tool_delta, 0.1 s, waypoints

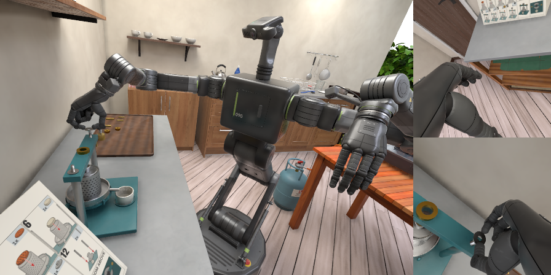R -347 299 595, 0 100 0, -94 0 -34, 9, tips 18 30 107, 18 62 108, 6 45 65, -10 43 57, -22 41 52. L 354 240 399, 0 100 0, 60 0 80, 96, tips 15 12 123, 21 -106 124, 4 -106 125, -13 -107 122, -28 -104 102. Base. Camera 535, 5 42 91, 99 -13 0

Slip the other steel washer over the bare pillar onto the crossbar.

R499499501500500500491t500503498i501496498m500500500r500500500l500500500 L501501500500500499500 B500500500
